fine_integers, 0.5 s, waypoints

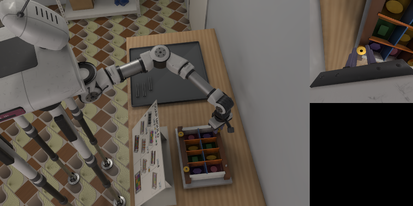R 768 -297 88, 0 0 -100, -97 -22 0, 26. Base. Camera 297 -845 1336, 16 55 -82, 93 -37 -7
76837,-29722,8784,-24529,19559,-20,2554,0,0,0

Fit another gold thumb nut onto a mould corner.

76838,-29726,8682,-18922,25025,-36,1908,-4,-3,0
